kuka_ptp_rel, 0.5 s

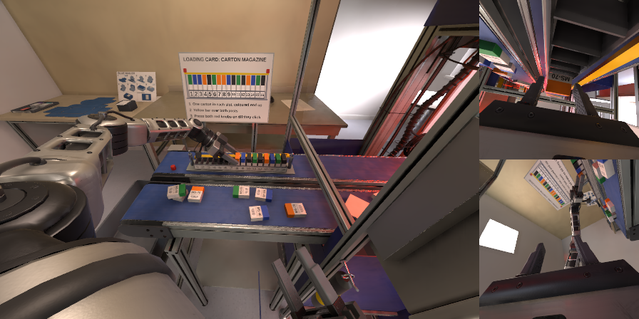R joints 18 45 -83 132 -103 -28 56, 252 43 1054, 47 84 26, -24 40 -88, 57. L joints 72 65 -93 62 148 -54 -88, 542 385 957, 42 -64 -64, 84 54 0, 56. Torso joints 486. Base. Head 36 38. Camera 110 51 1371, 64 46 -61, 59 -81 0

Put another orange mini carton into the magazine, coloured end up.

L: PTP_REL {A1 5.59, A2 7.13, A3 1.84, A4 13.34, A5 -9.70, A6 1.29, A7 -0.77}
